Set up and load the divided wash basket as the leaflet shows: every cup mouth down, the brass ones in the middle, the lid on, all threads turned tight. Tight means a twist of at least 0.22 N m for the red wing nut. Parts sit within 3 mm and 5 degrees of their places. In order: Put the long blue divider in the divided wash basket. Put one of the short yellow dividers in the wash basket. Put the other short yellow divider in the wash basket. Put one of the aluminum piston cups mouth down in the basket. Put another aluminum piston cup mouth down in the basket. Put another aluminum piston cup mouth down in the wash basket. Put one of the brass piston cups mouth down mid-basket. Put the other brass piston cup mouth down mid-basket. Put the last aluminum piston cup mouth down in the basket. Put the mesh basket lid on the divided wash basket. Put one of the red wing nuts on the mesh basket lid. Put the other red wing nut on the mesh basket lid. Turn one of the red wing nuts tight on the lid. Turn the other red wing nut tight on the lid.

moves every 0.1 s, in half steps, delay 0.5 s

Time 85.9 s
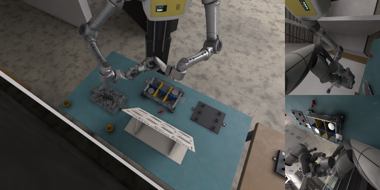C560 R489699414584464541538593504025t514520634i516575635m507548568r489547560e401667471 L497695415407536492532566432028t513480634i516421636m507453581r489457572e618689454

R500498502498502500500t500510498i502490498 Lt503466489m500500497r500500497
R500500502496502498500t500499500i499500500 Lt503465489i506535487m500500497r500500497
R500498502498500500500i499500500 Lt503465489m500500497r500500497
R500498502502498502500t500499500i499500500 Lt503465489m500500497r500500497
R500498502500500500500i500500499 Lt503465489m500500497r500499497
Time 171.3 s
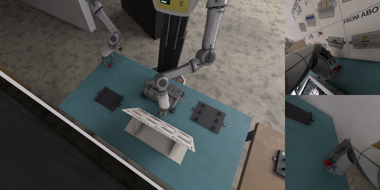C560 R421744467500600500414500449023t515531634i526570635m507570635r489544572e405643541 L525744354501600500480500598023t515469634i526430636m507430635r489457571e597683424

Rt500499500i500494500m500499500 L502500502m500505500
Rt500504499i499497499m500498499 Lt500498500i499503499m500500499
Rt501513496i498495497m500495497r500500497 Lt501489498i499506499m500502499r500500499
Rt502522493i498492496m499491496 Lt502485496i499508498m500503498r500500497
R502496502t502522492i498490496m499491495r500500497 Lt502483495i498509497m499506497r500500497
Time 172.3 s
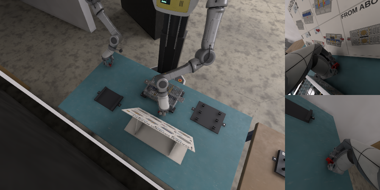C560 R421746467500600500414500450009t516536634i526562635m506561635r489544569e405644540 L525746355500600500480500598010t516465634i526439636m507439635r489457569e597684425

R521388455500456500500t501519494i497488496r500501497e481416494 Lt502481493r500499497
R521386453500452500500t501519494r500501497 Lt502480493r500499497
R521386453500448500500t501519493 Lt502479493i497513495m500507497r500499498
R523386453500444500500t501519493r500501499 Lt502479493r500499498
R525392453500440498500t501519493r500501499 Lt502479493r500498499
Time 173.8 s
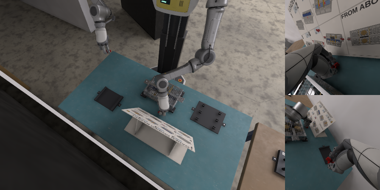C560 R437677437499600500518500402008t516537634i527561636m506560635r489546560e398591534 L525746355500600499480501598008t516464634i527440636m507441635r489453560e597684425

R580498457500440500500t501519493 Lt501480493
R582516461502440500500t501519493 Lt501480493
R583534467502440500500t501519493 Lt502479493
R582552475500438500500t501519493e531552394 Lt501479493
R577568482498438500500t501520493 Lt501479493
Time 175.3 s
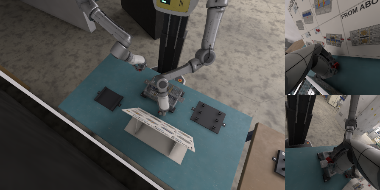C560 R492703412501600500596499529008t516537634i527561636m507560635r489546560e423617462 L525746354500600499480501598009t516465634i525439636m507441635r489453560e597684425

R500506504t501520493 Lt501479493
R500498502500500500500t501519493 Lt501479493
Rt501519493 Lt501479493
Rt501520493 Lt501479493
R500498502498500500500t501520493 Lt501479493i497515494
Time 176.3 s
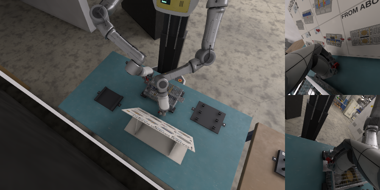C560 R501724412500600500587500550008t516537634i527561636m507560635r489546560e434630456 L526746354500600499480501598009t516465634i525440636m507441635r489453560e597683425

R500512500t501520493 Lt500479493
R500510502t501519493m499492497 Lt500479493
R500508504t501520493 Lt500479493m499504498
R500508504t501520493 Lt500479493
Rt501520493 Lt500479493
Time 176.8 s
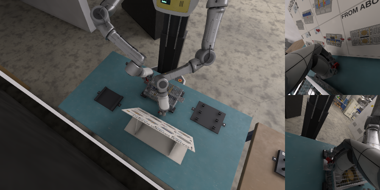C560 R501727411500600500586500550008t516537634i527561636m507560635r489546560e436633455 L526746354500600500480501598008t516464634i525440636m507441635r489453560e597683425

Rt501519493i496487495 Lt500479493i497516493
Rt501520493m500494497 Lt500479493
R502498500500514500500t501520493 Lt500479493
R502498500500540500500t501520493e477492514 Lt500479493
R502498500498558500500t501520493 Lt500479493
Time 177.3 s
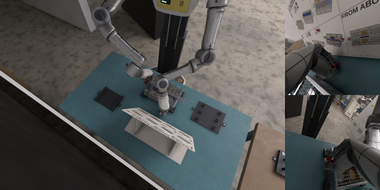C560 R501729411500600500586500550008t516537634i527561635m506559635r489546560e436634456 L526746354500600499480501598008t516464634i525440636m506441635r489453560e597683425

R502498500498564500500t501520493 Lt500479493
R500500500498564500500t501520493 Lt500479493
R500500498498564500500t501520493e475474515 Lt500479493
R500500500500562498500t501520493e474490523 Lt500479493m500504499
R502500502500562498500t501520493e468542554 Lt500479493
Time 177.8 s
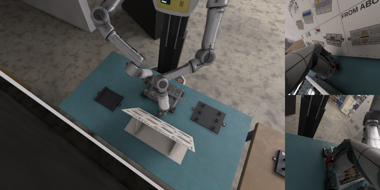C560 R501729411499600500595500532008t516537634i526562636m507559635r489546560e431632459 L526746354500600500480501598008t516464634i526440636m506441635r489453560e597684425

R502500504500550498500t500510497i499493498m500497499 Lt500479493
R502498504t500501500i500501500m500501500 Lt500479492
R504500504498506500500t500500499i500501500 Lt500479492
Rt500500499i500501500 Lt500479492
Ri500501500m500501500 Lt499479493
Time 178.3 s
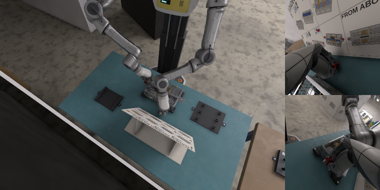C560 R500729411499600500596501474008t516536634i526561636m506559635r489546560e423631468 L526746354500600500480500598008t516465634i526440636m506441635r489453560e597683425

Rt500501500i500502500m500502500 Lt499480493
Rt500497500i500506500m500506500r500500501 Lt499479493i496516493
Rt499493500i500510500m500513500r500498505 Lt499479493
Rt498489500i500511500m500514500r500497507 Lt499479493
Rt498490500i500510500m500512500r500497507 Lt499479493
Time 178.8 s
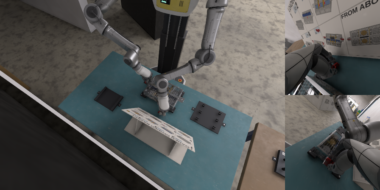C560 R501729411500600499591500458012t516533634i526562636m506560635r489546560e421637473 L525746354500600500480500598008t516464634i527440636m506441635r489453560e597683425

Rt499495500r500499506 Lt499479493
R500498502t500499500 Lt499479493
Rt500501500 Lt499479493
Rr500500501 Lt499479493
R506496501500500496500t500501500 Lt499479493
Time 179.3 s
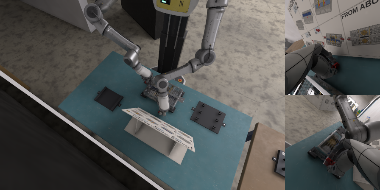C560 R501729411500600499591500458034t514524634i526574636m506575635r489544566e421637473 L526747354500600500480501598008t516464634i528441635m506441635r489453560e597683425

R512492501497500492500 Lt499479493
R512492501495500492500 Lt499479493m501503499
Lt500479493
Lt500479493
Lt500479493
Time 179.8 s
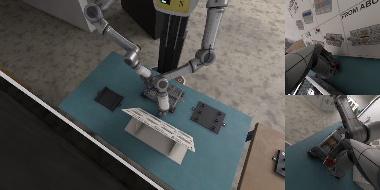C560 R501729411501600499591499458040t514522634i526578636m506579635r489543571e421637473 L526746354500600500480500598008t516464634i528441635m506441635r489453560e597683425

Lt500479493
Lt500479493
Lt500479493
R502498504 Lt500479493
R503498506 Lt500479493
Lt500479493
Lt500479493
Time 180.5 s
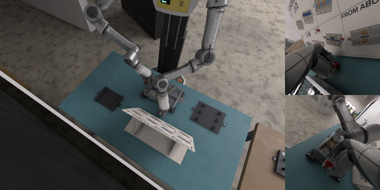C560 R502728411504600497591495458040t514523634i526578636m506579635r489543571e420638474 L526746354500600500480500598008t516465634i528441635m507440636r489453560e597683425

Lt500479493
Lt500479493
Lt500479493
Lt501479493
Lt501479493
Lt501479493
Lt501479493
Lt501479493
L502496502t501479493i494516493
L502476502t501479493
L504454504t501479493
L519428512500504500500t501479493e535490484
L539414522500508500500t501479493i498517493e559488484
L561414530500512500500t501479493
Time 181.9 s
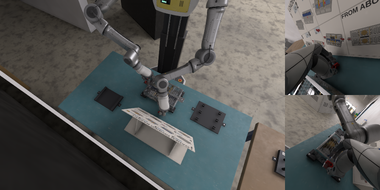C560 R503728411504600497591495458040t514523634i526578636m506579635r489543571e420638474 L526746354500600500480500598008t516465634i527441635m507440636r489453560e597683425

L580426538502514500500t501479493
L597458546502516500500t501480493
L606486551502516500500t501480493e618492532
L604488553502514500500t501480493e616484534
L594480548502512500500t501480493
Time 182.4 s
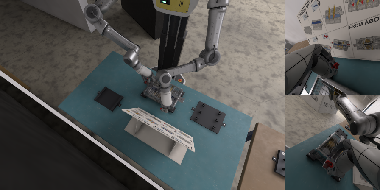C560 R502728411504600497591495458040t514523634i526578636m506579635r489543571e420638474 L531730357500600499484501599008t516465634i526440636m507440636r489453560e610682423

L560500532t501480493
L526524513502502498500t501480493
L506522503t501480493
Lt501480493
Lt501480493
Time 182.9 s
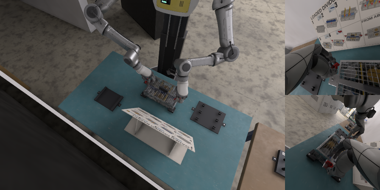C560 R503728411504600497591495458040t514523634i526578636m506579635r489543571e420638474 L557721370499600499498501600008t516464634i527441636m507440636r489453560e641679432

Lt501480493
Lt501480493m499504498
Lt501480493
L498498502t502480493
L496498502t502480493
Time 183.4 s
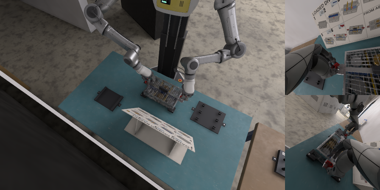C560 R503728411504600498591495458040t514523634i526578636m506579635r489543571e420638474 L563724372500600500500500600008t516464634i527440636m507440636r489453560e644679434

Lt502480493
Lt502480493
Lt502480493
Lt502480494
L498504502t502480494m500504498
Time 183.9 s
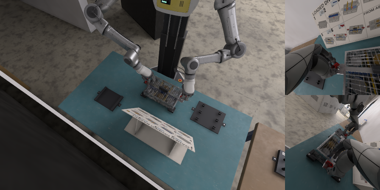C560 R503728411504600497591495458040t514523634i526578636m506579635r489543571e420638474 L563724373500600500500500600008t516464634i527440636m507440636r489453560e644679434

L496514498t502480493
L494518499t502480493
L496514500t502480493
L498512502t502480493
L500510502t502480493
L500510502t502480493
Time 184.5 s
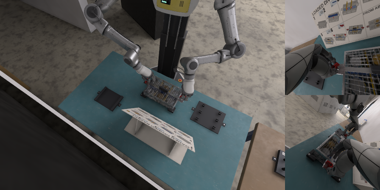C560 R503728411504600497591495458040t514523634i526578636m506579635r489543571e420638474 L562726372500600500499500600008t516464635i527440636m507440635r489453560e643680434

Lt502480493
Lt502481493m500505498
Lt502480493i495516493
Lt502480493
L496500504500514500500t502480493m500504498
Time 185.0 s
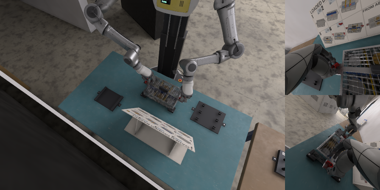C560 R503728411504600497591495458040t514523634i526578636m506579635r489543571e420638474 L562729372500600500499500600008t516464634i527440636m507440635r489453560e643681435

L496500504500540500500t502480493e537466484
L496500504500558502500t502480493
L498500504500564502500t502480493
L498500504500564500500t502480493
L498500504500564500500t502480493e538434462
L498500504500564502500t502480493
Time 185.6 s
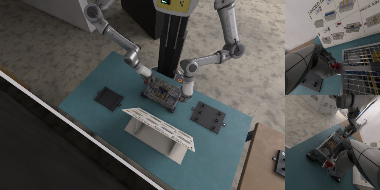C560 R503728411504600497591495458040t514523634i526578636m506579635r489543571e420638474 L562729372500600500513500599008t516464634i526441636m507440635r489453560e646678434

L498500504500564502500t502480493
L498500504502548500500t501490497i498508497m500502499
L498500504502522500500t500499500i500499500m500500501
Lt500501500m500499500
hold
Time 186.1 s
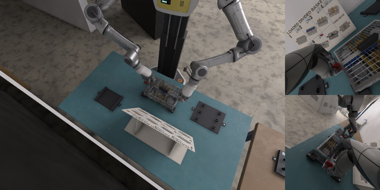C560 R503728411504600497591495458040t514523634i526578636m506579635r489543571e420638474 L562729372500600499567500574008t516465634i526441636m507440635r489453560e658661425

Li500499500m500498500
L498500504500500500500t500501500m500498500
Lt499505499i500495499m500493500
Lt499507500i501487500m500488500r500502505
L500498502t499509500i499487500m500486500r500503507
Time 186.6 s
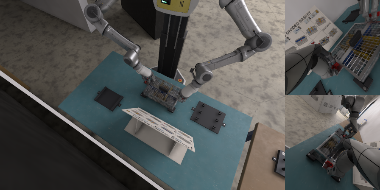C560 R503728411504600497591495458040t514523634i526578636m506579635r489543571e420638474 L562729372500600500582500558012t516467635i527439636m507439635r489453560e660653420

Lt499509500i499488500m500488500r500503507
Lt499505500i499494500m500494500r500501506
Lt500502500
Lt500499500
Lr500500501
L496496500498500502500
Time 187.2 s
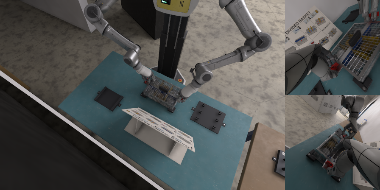C560 R503728411504600497591495458040t514523634i526578636m506579635r489543571e420638474 L562730372500600500582500557034t514475634i526425636m507425635r489456566e660653420

L490492499495500509500
L488492501495500509500
L494494503496500504500
hold
hold
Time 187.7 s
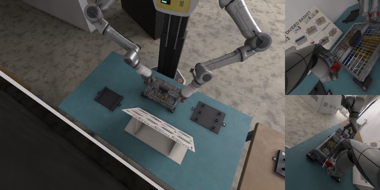C560 R503728411504600497591495458040t514523634i526578636m506579635r489543571e420638474 L561729372499600500582501558040t514477634i526421636m507421635r489457571e660653421

hold
R505500510 L505498491
R516500516500500498500 L508500479
R534500517500502498500 L498498466
R547500507500504500500 L482498460500504500500
R542498481500506500500 L459498474
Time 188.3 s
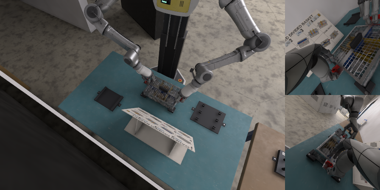C560 R503728411504600497591495458040t514523634i526578636m506579635r489543571e420638474 L560728371495600497582506557040t514477634i526421636m507421635r489457571e660655422

R530498457t501504500 L446496500498504500500
R498498448498504500500t501505500 L453498531t501496500
R467498455498506500500 L473498553500504500500
R446498484t500502500 L505498562500504500500t501495499
R441498514498504500500 L534500551
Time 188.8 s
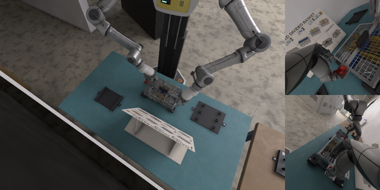C560 R510728413505600498590495456043t513519634i526578636m506579635r489543571e424645474 L558729363495600497583505556043t514480634i526421636m507421635r489457571e655653417

R460500542500506500500t500497500 L551502523500502500500t500503500
R488500560 L555500492500504500500t499506501e530460497
R520500552500504500500t499495500 L538500462500504500500t499507501
R544502534500506500500t499496500 L512500444500504500500t499506501
R555502502 L479500452t499504501
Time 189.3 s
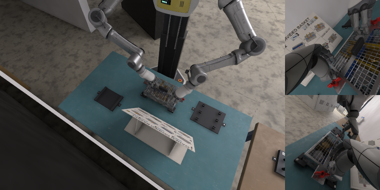C560 R505728403504600497588495453036t515527634i526578636m506579635r489543571e423641472 L552728372495600497585506553035t515472633i526421636m507421635r489457571e656657420

R550500475500504500500 L453498473500504500500t500501500
R525500455500506500500 L446498506t500498500
R496498446t501506500 L453498535500504500500t501496499
R464496462498504498500t501505500 L480498554500504500500t501494499
R444498486498506500500t500503500 L509498561500504500500t501495499
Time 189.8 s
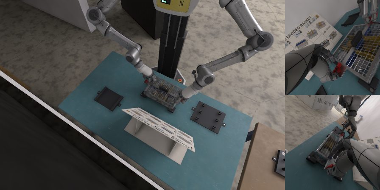C560 R507729413504600497585495448043t513519634i526578636m506579635r489543571e422650480 L560729366495600497586506550043t514480634i526421636m507421635r489457571e657650416

R446498520 L537500548t500498500
R461498546500504500500 L555500522500502500500t500502501
R494500557500504500500t499496501 L553502486500504500500t499504501
R526502552500506500500t499495501 L538502458t499506501
R547502525t499496500 L506500447500502500500t499505501
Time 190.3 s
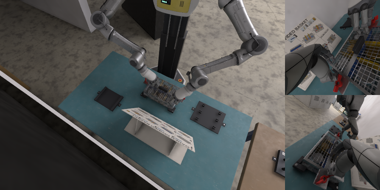C560 R508729402504600497583495444038t514525634i526578636m506579635r489543571e425648475 L551729370495600498588505547038t514475633i526421636m507421635r489457571e654654416

R558502498500504498500 L477498452500504500500t499504500
R545500469500506498500 L455498477500504498500
R523498451500506500500t501504500e529498455 L446498506498504498500t500498500
R491496449500504500500t501506500e512480463 L458498539498504500500t501496500
R462496460498504500500t501506500e496472480 L480498558t501494500
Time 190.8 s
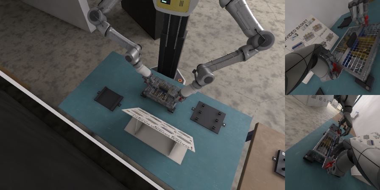C560 R504729413504600497580495441041t514522635i526578636m506579635r489543571e422654485 L561729369495600498589505545040t514477634i526421636m507421635r489457571e658647415

R445498492498504500500e477476509 L513498561500504500500t501494499
R444500524500504500500e467486532 L539500548
R467500550500504500500t500498500e473504545 L554502516500502500500
R496500559500504500500t499496500e483520548 L553502484500504500500t499505501
R529502547500506500500t499495500e503534532 L534502458t499507501
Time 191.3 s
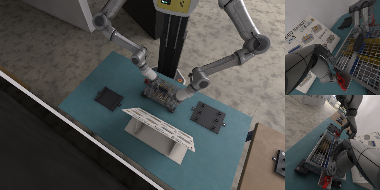C560 R510729402504600497578495437040t514523634i526578636m506579635r489543571e427654478 L551729368495600498591505541042t514479634i526421636m507421635r489457571e652651413

R551502525500506500500e523540510 L506500443500502500500t499506501
R555500492500504500500 L473500455500504500500
R545500465500504498500 L450498479500504500500t500501500
R515498450500504498500 L447496514500504500500t500498500
R485496449498504500500t501505499 L458496541500504500500t501496500
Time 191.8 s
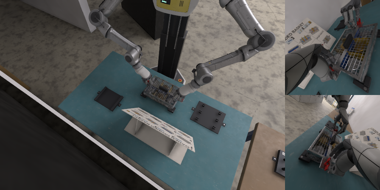C560 R502729411504600496575495434038t514525634i526578636m506579635r489543571e422656488 L560729372495600497592505538037t515474634i526421636m507421635r489457571e659645414

R458496468498506500500t501505499 L486498558500504500500t501495500e507516513
R445498496t500503500 L515498561t501495499e526506521
R451500527500504500500 L540502540500502500500
R471500549500504500500t500498501 L554502512500502500500
R497500551t499495501 L547502487500502500500t499505501
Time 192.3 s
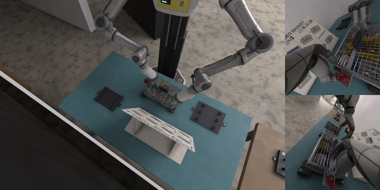C560 R511730404504600497572495431043t514520634i526578636m506579635r489543571e428660482 L551730366495600498594505535045t513482635i526421636m507421635r489457571e651646409

R518502538500502500500t499494501 L531502471t499507501
R524502522 L515500468t499506501
R521500512t500497500 L505498475
R515500508
Rt500502499 L502498498
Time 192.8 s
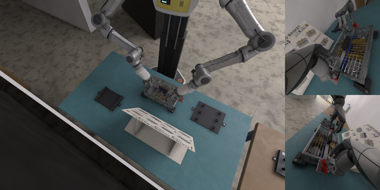C560 R501729407504600496569495428036t515527634i526578636m506579635r489543571e422659490 L557729375495600498595505532035t515472633i526421636m507421635r489457571e658643413

Rt501504499 Lt500499500
Rt501505499 Lt500498500
Rt501506500
Lt500497500
R502498504t500502500i499498500
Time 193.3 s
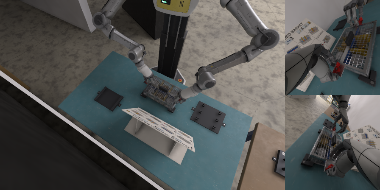C560 R505730411503600496568495427045t513518635i526578636m506579635r489543571e424662491 L560730369495600499595505531043t514480634i526421636m507421635r489457571e657640410

R496498504502500502500t500501500i499494500m500496501 Lt501497500
R487500505504500504500 L502498502i500503499m500501500
R483502506504500504500m500495500 L507498511502500496500t500499500i500506500m500504501
R483500506504500504500t501506499i500498499m500498499 L512498521503500490500m500504500
R488498505t501517497i500493498m500494498r500501498 L508500517m500505500
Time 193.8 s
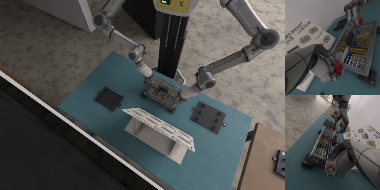C560 R505730411503600496568495427043t513519634i526578636m506579635r489543571e424662491 L560730369495600498595505532042t514479635i526421636m507421635r489457571e657640411

Rt500503500i500501500m500499500r500500501 L503498510t501490498i499503499m500503499
Rt500501501r500500501 Lt500498500i500501500m500501500
Rt499501500i500500501m500499500r500500501 Lt501496500i500501500m500502500
Rt501515496i499492498m500493497r500501497 Lt500497500i500504500m500504500
Rt500501500i500498500m500498500r500501500 Lt501495500i500505500m500505500
